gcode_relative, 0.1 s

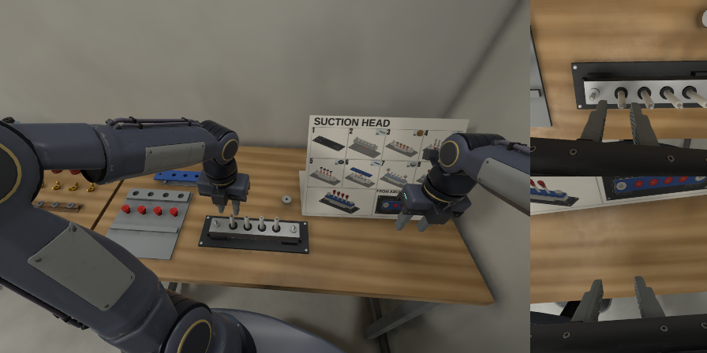R 438 -183 141, 0 0 -100, 29 -96 0, 40. L 346 243 112, 1 0 -100, 19 -98 0, 29. Base. Camera 45 28 632, 63 24 -74, 36 -93 0

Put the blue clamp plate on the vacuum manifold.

T2 G91 G1 X5.0 Y9.6 Z2.5 A0.1 B-0.1 C-3.4 S60.0
